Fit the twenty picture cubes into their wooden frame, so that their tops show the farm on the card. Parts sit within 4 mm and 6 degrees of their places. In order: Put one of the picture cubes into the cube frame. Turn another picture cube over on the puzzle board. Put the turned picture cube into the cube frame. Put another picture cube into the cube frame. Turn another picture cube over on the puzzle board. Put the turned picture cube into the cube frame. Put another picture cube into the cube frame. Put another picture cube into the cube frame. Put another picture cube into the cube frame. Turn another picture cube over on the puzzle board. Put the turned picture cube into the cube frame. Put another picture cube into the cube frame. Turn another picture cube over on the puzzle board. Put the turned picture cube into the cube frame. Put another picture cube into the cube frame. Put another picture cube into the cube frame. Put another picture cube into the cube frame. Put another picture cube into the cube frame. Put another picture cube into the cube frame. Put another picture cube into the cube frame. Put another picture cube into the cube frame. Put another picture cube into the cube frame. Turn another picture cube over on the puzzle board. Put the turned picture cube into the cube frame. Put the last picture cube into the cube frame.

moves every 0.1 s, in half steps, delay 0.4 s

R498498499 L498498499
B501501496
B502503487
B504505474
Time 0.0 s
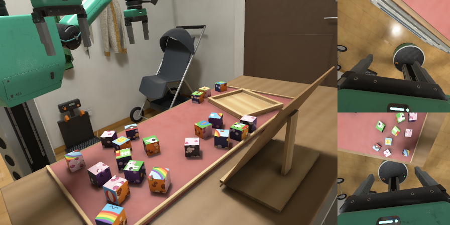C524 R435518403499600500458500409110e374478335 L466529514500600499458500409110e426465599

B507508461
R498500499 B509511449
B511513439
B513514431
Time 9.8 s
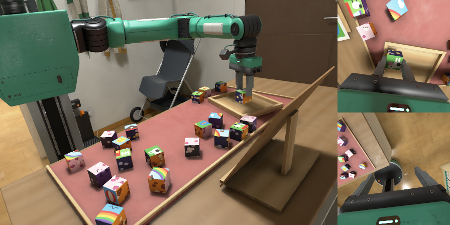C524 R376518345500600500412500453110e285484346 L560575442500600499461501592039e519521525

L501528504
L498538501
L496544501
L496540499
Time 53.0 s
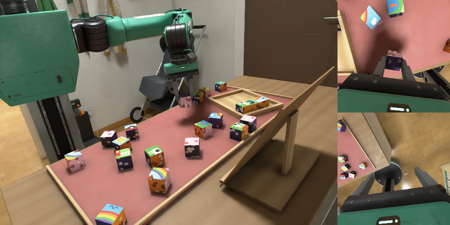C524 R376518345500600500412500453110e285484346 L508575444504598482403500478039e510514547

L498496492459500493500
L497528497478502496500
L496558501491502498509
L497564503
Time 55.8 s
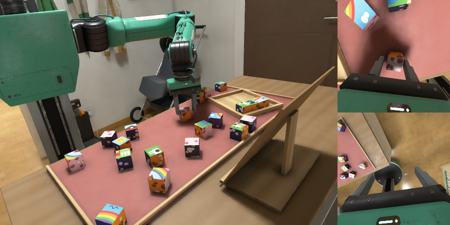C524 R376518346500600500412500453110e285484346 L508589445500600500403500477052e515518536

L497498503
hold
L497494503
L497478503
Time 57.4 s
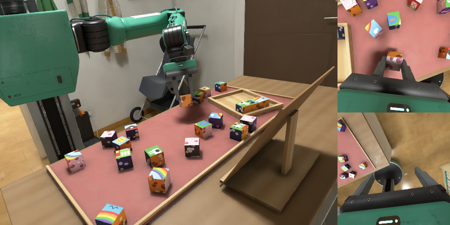C524 R376518346500600500412500453110e285484346 L509575442510589455403500477039e501513559

L496556499493502498509
L496564501
L497552505500500500500
L495536514
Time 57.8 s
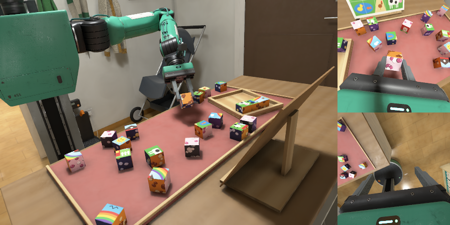C524 R376518345500600500412500453110e286484346 L509576441517569429403500477039e492512568

L492524525
L491520527
L492524525502500499512
L496516516
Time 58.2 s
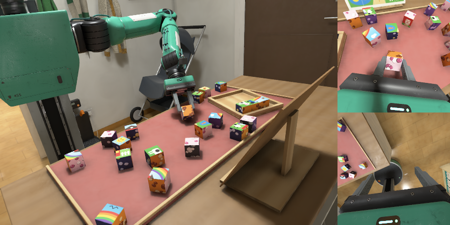C524 R376518345500600500412500453110e286484346 L509588442516568428403500478040e495514566

hold
hold
L498498501502500501500
L498496501513500503500e513494488
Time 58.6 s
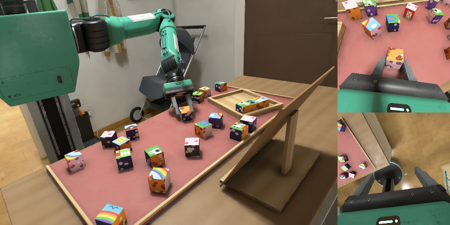C524 R376518345500600500412500453110e285484346 L508592446517568429403500478052e492514568

L499496498528498505500
L501494496550498509500
L501494496568500514500
L501492496578500518500
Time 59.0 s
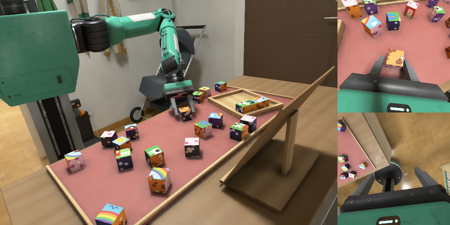C524 R376518346500600500412500453110e285484346 L508592446516571431403500478052e493513567

L499488496575500517500
L498488499561500512500
L498490501543500507500
L498492501524500504500
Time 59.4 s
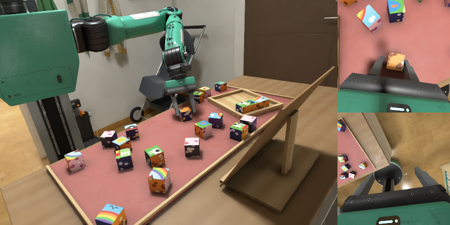C524 R376518345500600500412500453110e286484346 L508591445508594467403500477052e506514552

hold
hold
hold
L497500503
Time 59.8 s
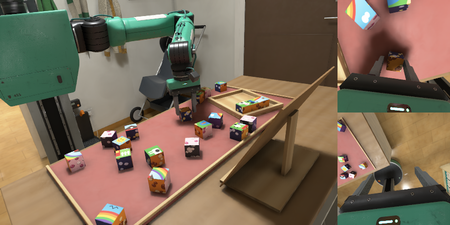C524 R376518345500600500412500453110e285484346 L508589445500600500403500477052e515518536

L493500506500498500483
L493498506
hold
hold
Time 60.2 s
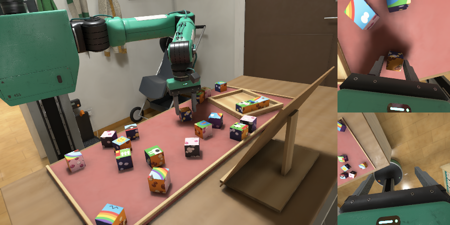C524 R376518345500600500412500453110e285484346 L508589445500600500403500477052e515518535

L498494501
L498478501
L498458501
L498442501
L498436501498500499500
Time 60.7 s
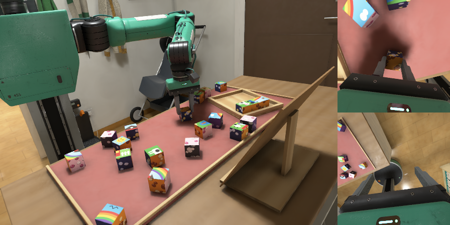C524 R376518345500600500412500453110e285484346 L507589445500600500403500477039e515517536

L499448498487500497500
L499468496474500495500
L502486491451500488500e459490578
L502494485431500484500e436494607
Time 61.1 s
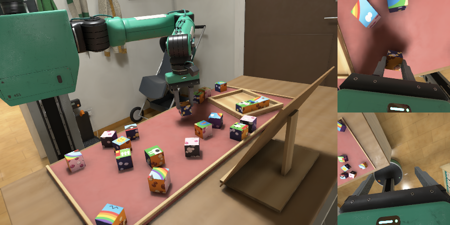C524 R376518345500600500412500453110e285484346 L507579445500600499403500477039e515516538

L502494485419502483500
L500490485421502482500
L499490490438502486500
L498498492458502491500
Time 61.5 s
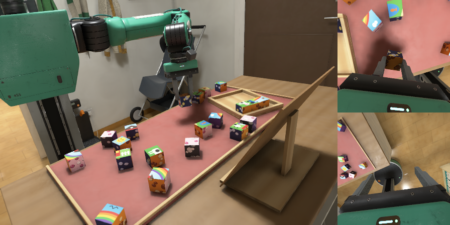C524 R376518345500600500412500453110e285484346 L508575444506597475403500476039e506515553

L499528496479502498500
L498558501492500500509e509514493
L496564501
L497552503
